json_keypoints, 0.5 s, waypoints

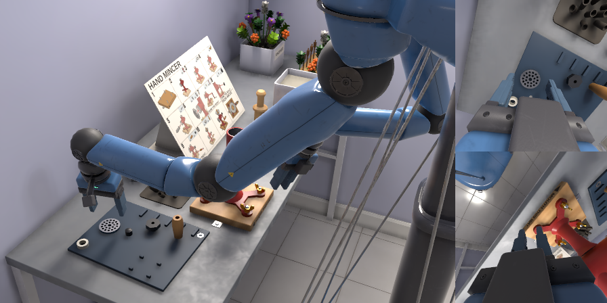R 278 -102 79, 37 10 -92, 58 75 31, 23. L 640 172 70, 5 -20 -98, -97 -23 0, 68. Base. Camera -40 945 901, 34 -76 -55, -91 -42 1
{"right": {"points": [234.2, -114.2, 190.0, 265.9, -118.6, 72.4, 290.8, -86.3, 85.7]}, "left": {"points": [634.2, 196.1, 186.9, 597.2, 161.9, 69.5, 682.5, 181.6, 69.6]}, "base": [0.0, 0.0, 0.000]}

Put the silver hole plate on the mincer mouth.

{"right": {"points": [234.2, -114.1, 190.0, 265.9, -118.5, 72.3, 290.8, -86.2, 85.6]}, "left": {"points": [627.8, 195.7, 162.6, 600.0, 154.0, 45.1, 678.3, 193.2, 45.3]}, "base": [0.1, 0.1, 0.000]}
